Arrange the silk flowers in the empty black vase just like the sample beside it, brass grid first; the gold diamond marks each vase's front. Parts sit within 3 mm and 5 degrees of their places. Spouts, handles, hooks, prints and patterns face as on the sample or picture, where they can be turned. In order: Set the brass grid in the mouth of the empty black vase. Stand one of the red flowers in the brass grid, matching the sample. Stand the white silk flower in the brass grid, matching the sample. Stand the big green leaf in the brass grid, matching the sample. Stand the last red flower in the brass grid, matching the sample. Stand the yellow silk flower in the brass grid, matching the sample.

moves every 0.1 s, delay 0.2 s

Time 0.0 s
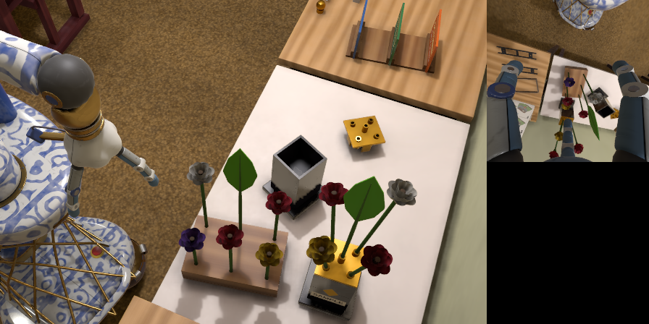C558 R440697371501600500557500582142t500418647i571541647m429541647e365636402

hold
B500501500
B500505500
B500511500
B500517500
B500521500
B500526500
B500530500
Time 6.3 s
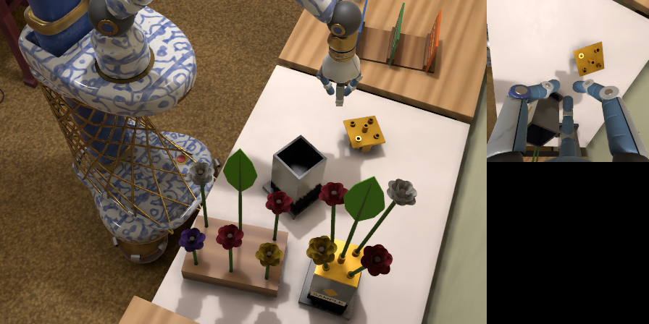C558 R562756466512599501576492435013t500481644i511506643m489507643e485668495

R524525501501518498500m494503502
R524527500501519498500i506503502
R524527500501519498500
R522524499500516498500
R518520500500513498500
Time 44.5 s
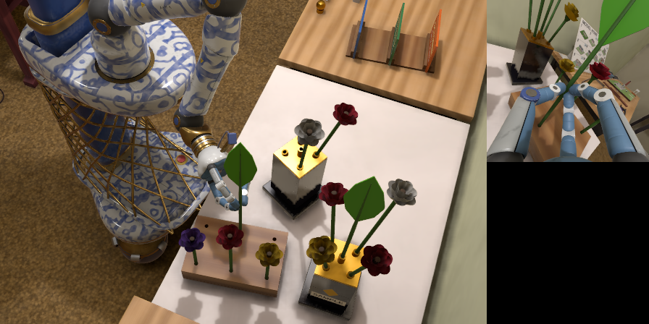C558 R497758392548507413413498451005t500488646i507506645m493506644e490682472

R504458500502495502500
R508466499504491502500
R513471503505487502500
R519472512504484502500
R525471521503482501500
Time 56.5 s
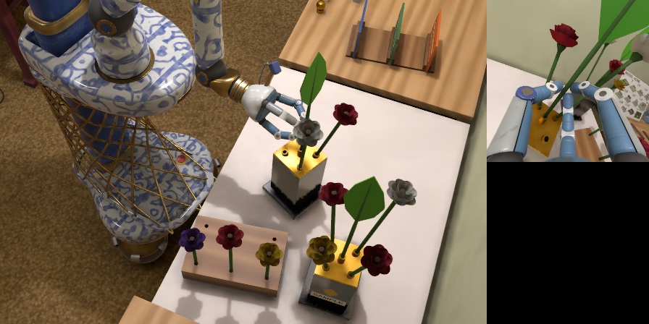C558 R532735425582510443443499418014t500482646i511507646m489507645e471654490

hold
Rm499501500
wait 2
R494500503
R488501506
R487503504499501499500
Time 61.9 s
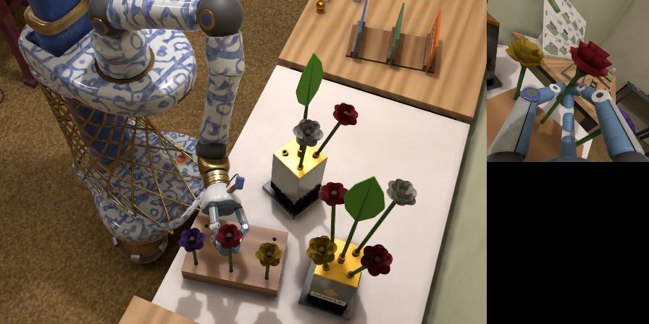C558 R492766367518507402402500482005t500488647i506506646m491507645e488688462

R500498500
R500492501
R500483501
R500473501
R500467502i497493497m502495498
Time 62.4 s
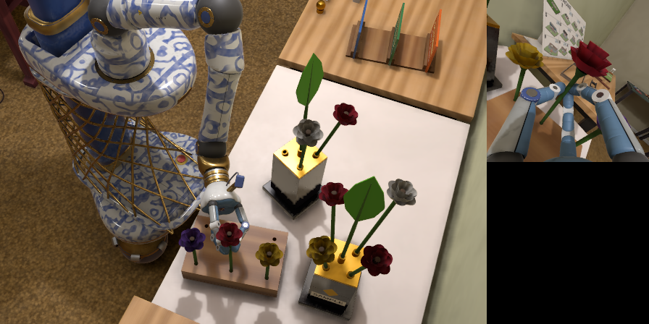C558 R492763367518507402402500482005t500487647i506505646m491506645e487686462

R502462507500501499500
R505460515500502498500
R510462527500503497500
R513467535501504496500i498494497
R515472541501504496500e488473537
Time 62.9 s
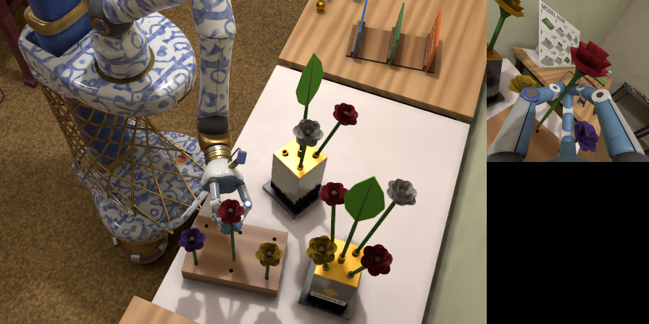C558 R494744372517507402401502484005t500487647i507505646m491506645e480670470

R516475543501505495500
R518477545501505495500
R518480546501505495500t500508496i499494498m501495498
R518481546501506495500
R518482546501506495500
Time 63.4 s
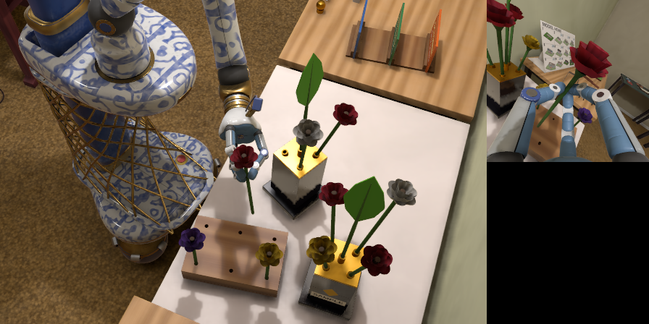C558 R503729398509509401401512492005t500487647i507505645m491506645e470653491

R519483546501505495500
R519485545500505495500
R517489539500505496500
R514493531501504497500
R509498520500503498500
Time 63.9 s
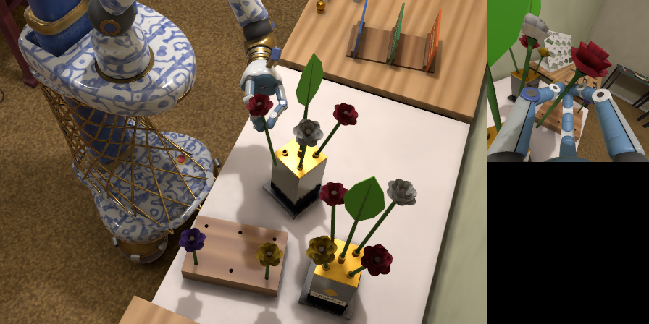C558 R511721420502511401402520500005t500487647i507505645m490505645e465649500

R505502510
R503503503
R501501501
hold
hold
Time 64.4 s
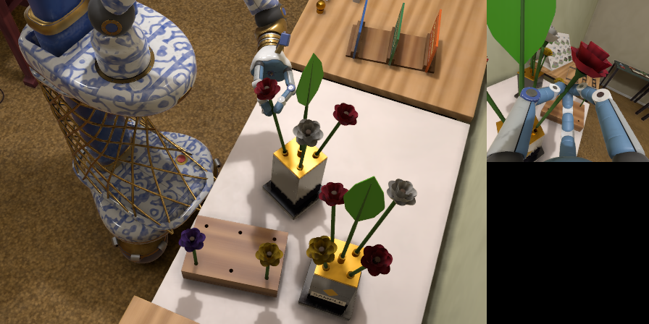C558 R515720428499511401403523504005t500487647i507505645m490505645e467650504

hold
R500500501
R500502503
R500503504
R500503502
R500503500
R500504499
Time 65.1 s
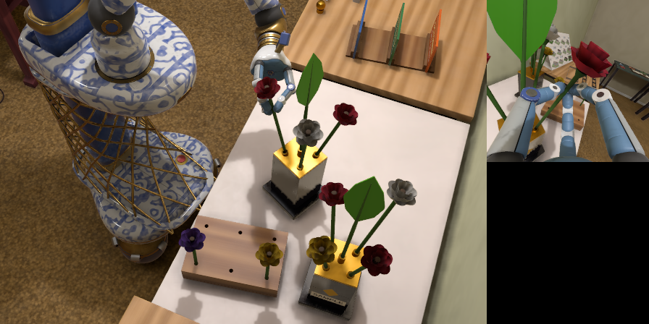C558 R515721429499511401403523504005t500487647i507505645m490505645e467650505

R500505498
R500505498501500500500
R501505499
hold
hold
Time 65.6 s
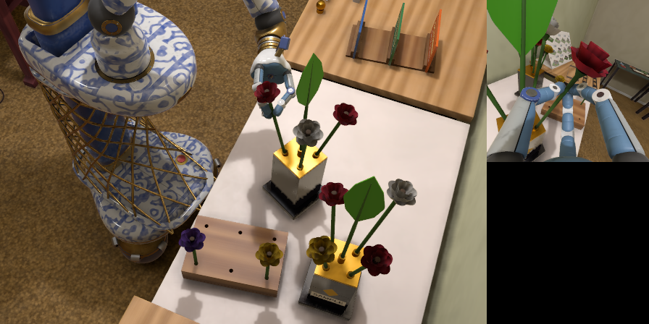C558 R515724429499512401403523504005t500487647i507505645m490505645e469651504

hold
R500500500
hold
R501505499
R503511498502500500500
R505517497502499500500
R505521498
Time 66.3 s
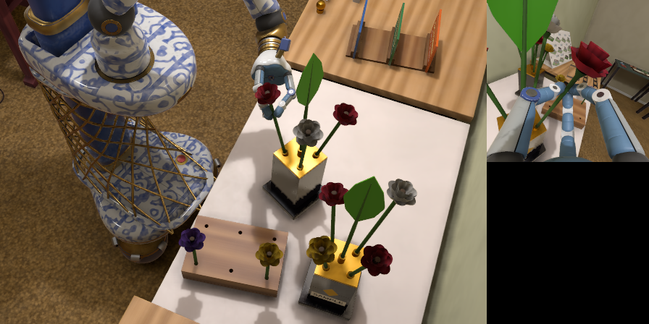C558 R515725429499512401403523504005t500487647i507505645m490505645e470652504

R504519499
R503512500
R501506500
Ri499496499m501496499
Rt500504499i500498500m500498500
